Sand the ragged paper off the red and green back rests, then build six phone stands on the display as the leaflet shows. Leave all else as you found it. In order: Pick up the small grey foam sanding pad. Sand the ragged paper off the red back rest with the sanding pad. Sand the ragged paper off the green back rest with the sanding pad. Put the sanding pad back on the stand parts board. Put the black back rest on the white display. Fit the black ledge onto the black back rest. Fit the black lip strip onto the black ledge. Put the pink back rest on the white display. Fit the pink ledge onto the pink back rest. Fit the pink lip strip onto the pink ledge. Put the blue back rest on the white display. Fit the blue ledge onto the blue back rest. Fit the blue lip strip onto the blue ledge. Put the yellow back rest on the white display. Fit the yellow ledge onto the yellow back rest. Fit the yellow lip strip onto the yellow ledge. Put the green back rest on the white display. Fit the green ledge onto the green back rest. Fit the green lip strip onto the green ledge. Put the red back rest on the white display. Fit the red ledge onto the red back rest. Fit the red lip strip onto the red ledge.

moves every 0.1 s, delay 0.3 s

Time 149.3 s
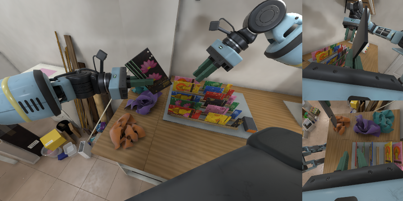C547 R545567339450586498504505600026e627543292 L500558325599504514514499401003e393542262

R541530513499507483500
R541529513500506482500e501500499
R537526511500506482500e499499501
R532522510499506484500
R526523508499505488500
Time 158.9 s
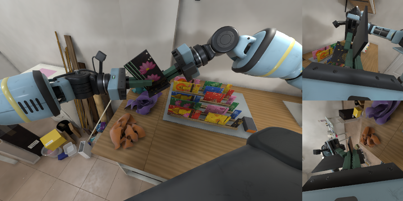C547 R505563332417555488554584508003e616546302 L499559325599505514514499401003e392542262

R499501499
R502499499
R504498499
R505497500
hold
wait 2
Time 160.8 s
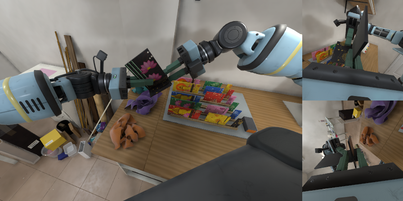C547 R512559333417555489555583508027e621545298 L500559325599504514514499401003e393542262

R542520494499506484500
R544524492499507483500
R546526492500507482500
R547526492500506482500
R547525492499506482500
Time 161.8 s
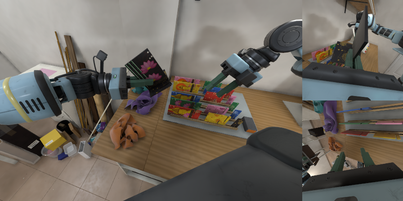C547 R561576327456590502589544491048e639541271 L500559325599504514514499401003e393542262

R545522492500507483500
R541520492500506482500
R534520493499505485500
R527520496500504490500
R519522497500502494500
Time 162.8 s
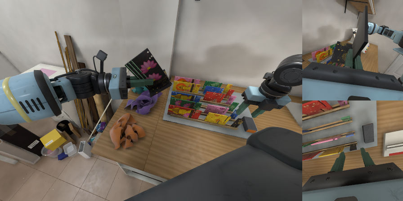C547 R599600320501600504597500475048e643539256 L500558325599504514514499401003e393542262

R499500500
R499504500
R498511499501501501500
R498517499
R500519500
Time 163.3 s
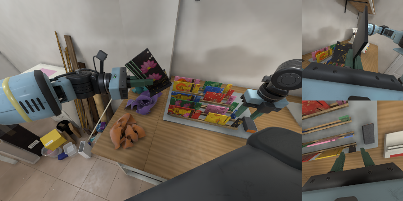C547 R599602320501600504597500475048e643539256 L500558325599504514514499401003e393542262

R500518500
R500515500e500504502
R500511500
hold
hold
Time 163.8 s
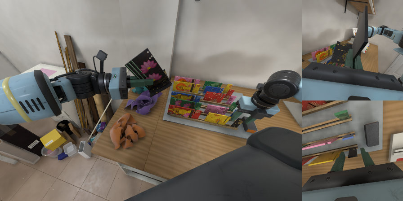C547 R598612320500600505597501474048e643540257 L500558325599504514514499401003e393542262

hold
R500500500500500500460
R500500500500500500460
R500500500500500500460
hold
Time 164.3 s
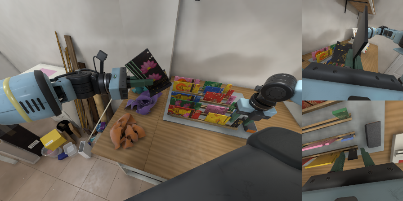C547 R598613320500600505597501474040e643541258 L500559325599504514514499401003e393542262

hold
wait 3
R501490500
R502479500
R501468500
R500461500
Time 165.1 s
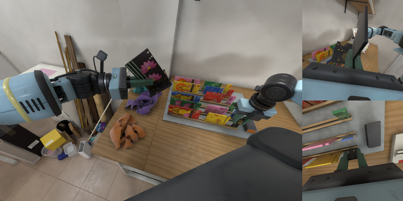C547 R598611320500600505597501474025e643540257 L500559325599504514514499401003e393542262

R497455500
R494453501499499500500
R487458502500498503500e499505509
R480465502500497507500
R475472503500496512500
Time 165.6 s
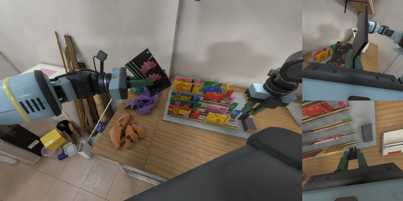C547 R597589320500600505597501475025e643539256 L500559325599504514514499401003e393542262

R471477504500494516500
R466479503501493517500
R463478503501494517500
R462477504501494517500
R462477504501494517500
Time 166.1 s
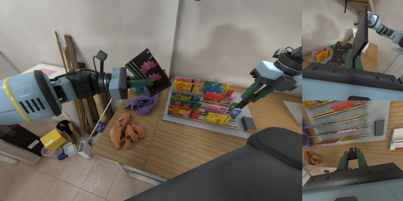C547 R583574321477597505596524484025e642541262 L500559325599504514514499401003e393542262

R462477504501494517500
R463476504501494517500
R463476503501494517500
R463476503501494517500
R463476503501493517500
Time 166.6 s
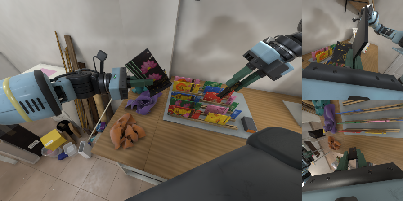C547 R562560323447585502585553495025e639541270 L500559325599504514514499401003e393542262

R464476503501493517500
R468479503501494517500
R472483501501495516500
R473490500500496511500
R473497500500498506500
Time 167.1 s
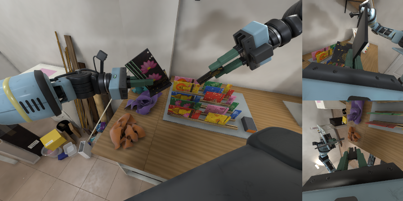C547 R542547325423564495564577505025e636541278 L500559325599504514514499401003e393542262

R475504500
R479508499
R488506499
hold
hold
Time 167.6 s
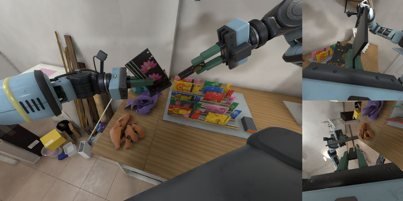C547 R528547325417555492554584508025e631542285 L500559325599504514514499401003e393542262

hold
hold
R495504499e501497501
R489508498501501500500
R485510498
R484511498
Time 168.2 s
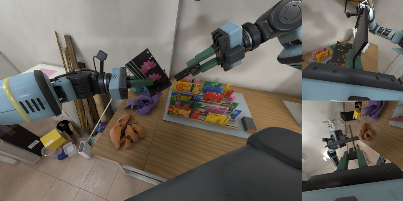C547 R527547325417555493554584508025e631541286 L500559325599504514514499401003e393542262

R485510498
R488509498
R493505499
hold
hold
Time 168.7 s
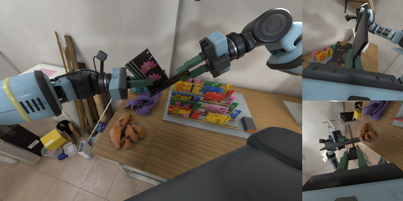C547 R519553324417555494554583508025e628542290 L500559325599504514514499401003e393542262

R497502499
R493504498
R492506498
R492506499
R492505499
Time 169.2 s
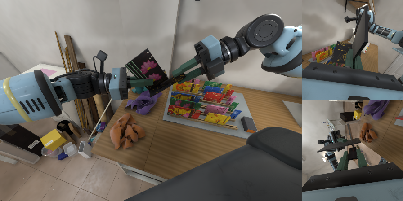C547 R516555323417555494554584508025e627543291 L500559325599504514514499401003e393542262

R493505499
hold
R499501499
hold
hold
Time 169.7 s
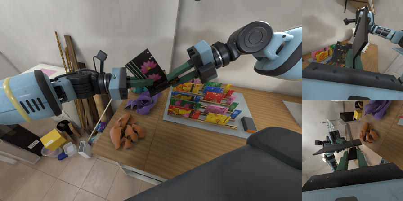C547 R513557323417555494554584508025e626543293 L500559325599504514514499401003e393542262

R493504499
R487509498
R486510498
R487509498
R489507498
R492506498
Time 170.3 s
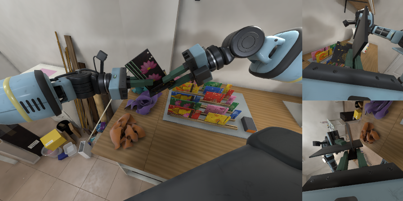C547 R509560322417555494554584508025e624544296 L500559325599504514514499401003e393542262

R494504498
hold
R497502499500499500500
hold
hold
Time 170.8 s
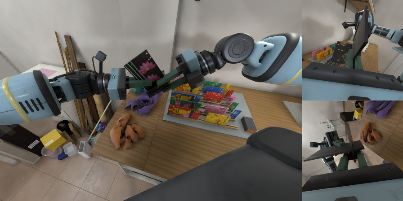C547 R506562322416555494554584508025e622545298 L499559325599505514514499401003e393542262

R500501499
R502499499
R504498499
R505497500
hold
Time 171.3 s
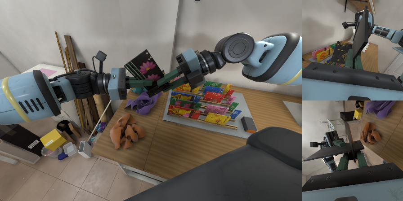C547 R506562322416554494554584508025e622545297 L499559325599504514514499401003e393542262

hold
hold
R501499500500500500523
hold
hold
hold
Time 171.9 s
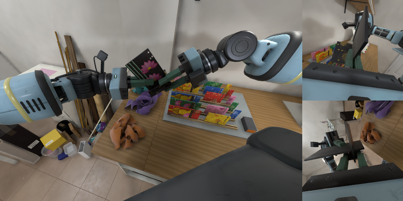C547 R507561322416554494554584508026e623545297 L500559325599504514514499401003e393542262

R505497501
R513492501
R521485501
R528480499
R529477494
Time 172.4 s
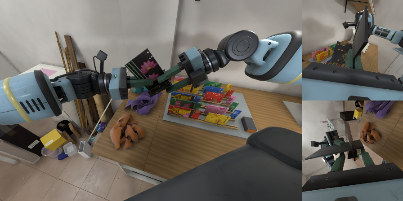C547 R509560322416555493554584508048e624544295 L500559325599504514514499401003e393542262

R525476485
R517478482499499499500 L497498504499498501500
R511484485 L493495511496496502500
R505491490 L489493517494494503500
R502497496 L489492519494492504500
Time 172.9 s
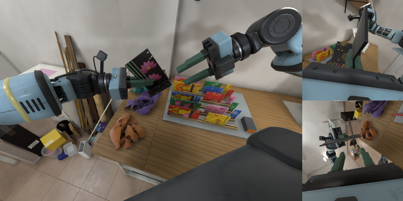C547 R523548318416555494554584508048e632541284 L500559326599504515515499401003e393542262

L488494519493492504500
R500500500 L488495519492492503500
L490497517493492503500
L492498514494493503500
L494499509496495502500
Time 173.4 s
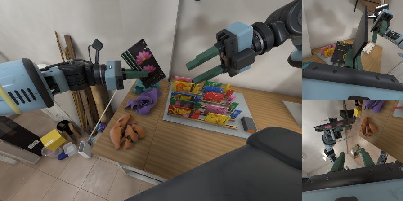C547 R525545314417555493555583508048e633541283 L494555335596513526528489405003e393532262

hold
hold
hold
B499499497
L500500500 B494495488
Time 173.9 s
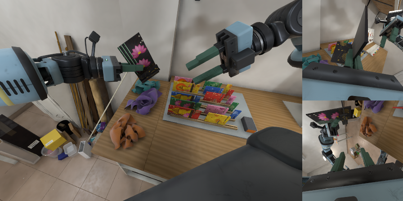C547 R525545314417555493555583508048e633541283 L490555340592518533536483408003e394528261

B488489474
B481484461
L504499499500500500500 B475479450
L502499499 B471475441
B467473433
B465472428
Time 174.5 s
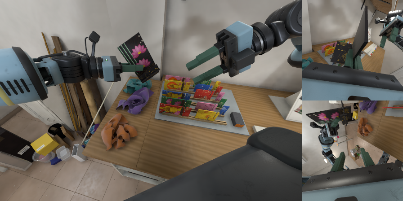C547 R525545314417555493555583508048e637541279 L491555340593518533536483408003e398528263

B464471427
B464471428
B466472431
B469475436
B473478444
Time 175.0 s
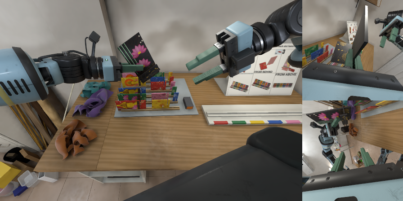C547 R525545314417555493555583508048e638541278 L490555340593518533536483408003e398529263

B478482454
L498500500 B483486466
B490491478
B497496490
B503497493
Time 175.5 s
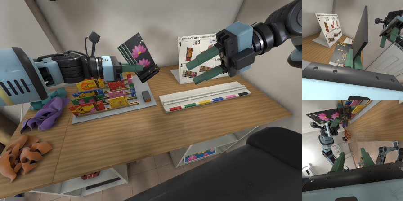C547 R525545314417555493554584508048e634541281 L490555340593518533536483408003e395529262

B508494484
B512488470
B517482458
B521478448
B525475440
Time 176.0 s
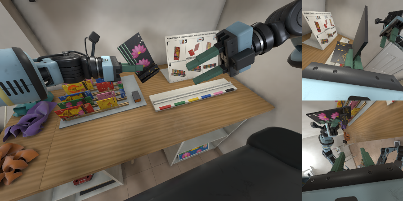C547 R525545314417555493555583508048e636541282 L491555340593518533536483408003e396529264

B527472433
B529469428
B530468425
B530468425
B529469426
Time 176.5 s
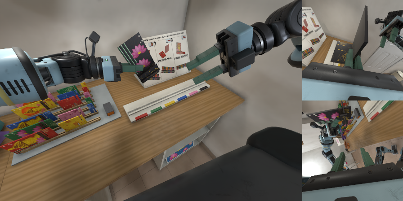C547 R525545314417555493555583508048e637541281 L491555340593518533536483408003e397529267

B528471430
B526473436
B523476443
B519480452
B515485463
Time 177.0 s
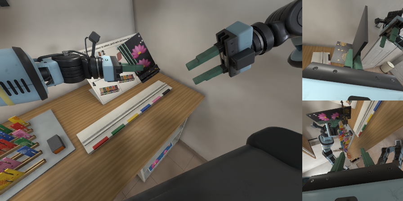C547 R525545314417555493555583508048e636541281 L491555340593518533536483408003e396528266

B511490474
B506495486
hold
hold
hold
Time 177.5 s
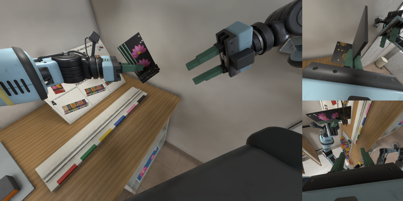C547 R525545314417555493554584508048e633541282 L490555340593518533536483408003e394528261

hold
hold
hold
hold
L493502506497497501500
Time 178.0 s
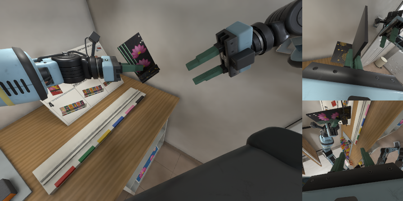C547 R525545314417555493555583508048e633541283 L490555340593518533536483408003e394529261

L485505513494493502500
L479507518492490504500
L476510521490488505500
L476513521489487504500
L478515521490488504500
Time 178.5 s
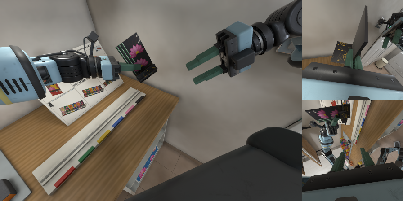C547 R525545314417555493555583508048e633541283 L486556344590522538543478412003e394525260

L481516519491490504500
L483518517491491504500
L481523518491490504500
L480527520490490504500
L481526518491491503500e517498509
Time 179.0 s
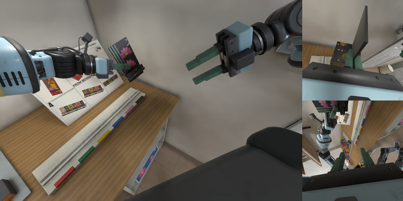C547 R525545314417555493555583508048e633541283 L474564355578538551562467429003e399519262

L484524514493491503500
L488526512494493503500
L490531510496495502500
L495533506498497501500
L498532503
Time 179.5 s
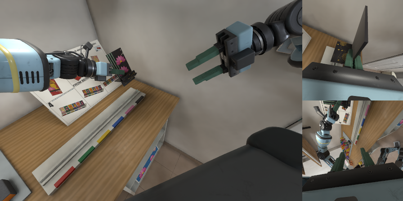C547 R525545314417555493555583508048e633541283 L464578364566551556575461447003e407520267

L501530501
L501529500
L500526500
L500522500
L500512500
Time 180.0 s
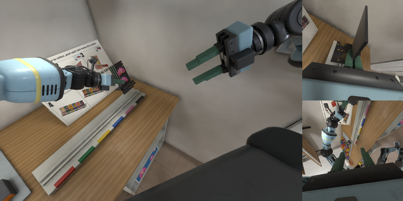C547 R525545314417555493555583508048e633541283 L463596367563554556578460451003e407532270

L500504500
hold
hold
L504503508
L507507516
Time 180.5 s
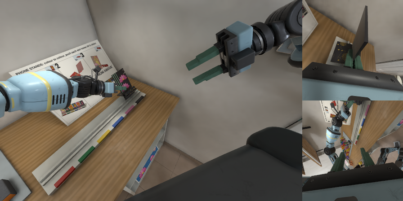C547 R525545314417555493555583508048e633541283 L462603367563553557578461451003e407537271

L507509515
L505508511
L502506506500499499500
L500506502
L500505500500500500500
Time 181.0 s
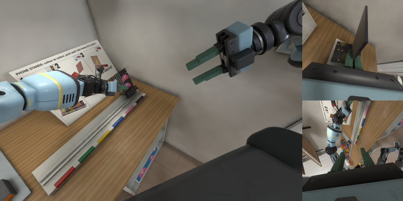C547 R525545314417555493555583508048e633541283 L465607372563554556578460451003e415543274

L501505499
L501503499
hold
L500500500
hold
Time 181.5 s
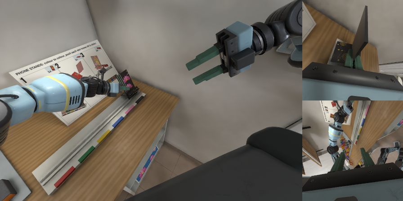C547 R525545314417555493555583508048e633541283 L466610373563553556578460451003e416546274

hold
L500502499
L501504499499500499523
hold
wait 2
L499499499
